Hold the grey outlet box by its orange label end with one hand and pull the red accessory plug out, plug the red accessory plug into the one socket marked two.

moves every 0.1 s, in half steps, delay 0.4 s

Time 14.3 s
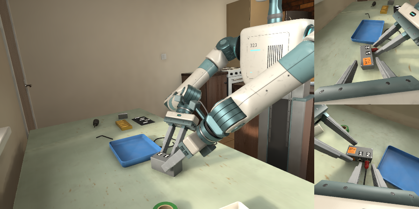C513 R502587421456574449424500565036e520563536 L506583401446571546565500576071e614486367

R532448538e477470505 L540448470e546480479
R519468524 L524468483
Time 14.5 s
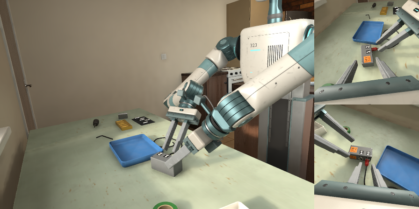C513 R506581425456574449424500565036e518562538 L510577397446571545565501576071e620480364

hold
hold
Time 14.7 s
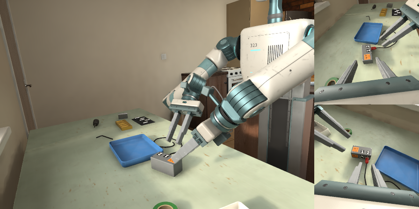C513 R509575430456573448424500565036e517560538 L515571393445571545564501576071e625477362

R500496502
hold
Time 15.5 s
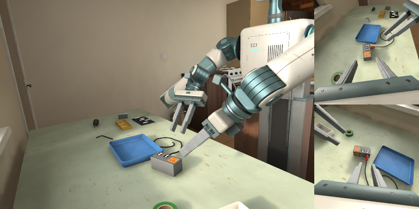C513 R513570433456574449424500565036e515557539 L519566390446571546565501576071e629475360

L502496502
hold
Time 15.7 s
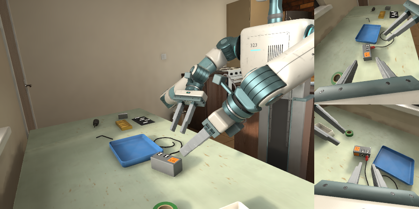C513 R512570433456574449424500565036e515557539 L519566390446571546565501576071e629475360

hold
hold
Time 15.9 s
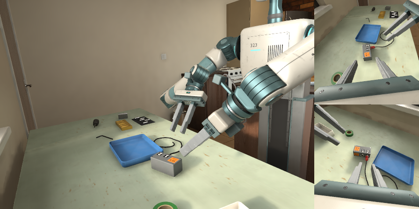C513 R512570433456574449424500565036e515557539 L519566390446571546565501576071e629475360

hold
hold
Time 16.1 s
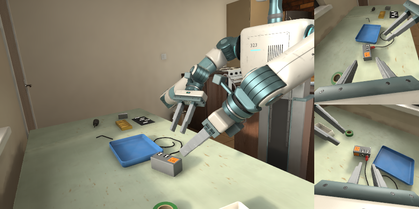C513 R512570433456574449424500565036e515557539 L519566390446571546565501576071e629475360

hold
hold
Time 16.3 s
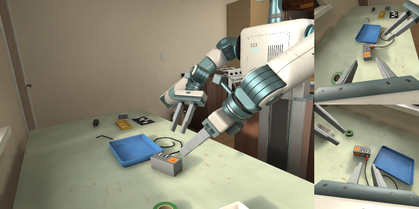C513 R512570433456574449424500565036e515557539 L519566390446571546565501576071e629475360

done
